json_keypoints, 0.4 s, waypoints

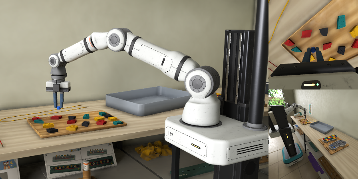R 447 -620 91, 1 -1 -100, -86 52 -1, 18. Base. Camera 915 1011 492, -47 -86 -19, -88 48 1
{"arm": {"points": [445.8, -618.8, 210.7, 463.2, -629.3, 90.9, 431.1, -610.0, 90.5]}, "base": [0.0, 0.0, 0.000]}

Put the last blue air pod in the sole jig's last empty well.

{"arm": {"points": [375.6, -620.0, 246.8, 390.7, -629.1, 126.9, 362.0, -611.6, 126.6]}, "base": [0.1, 0.0, 0.000]}
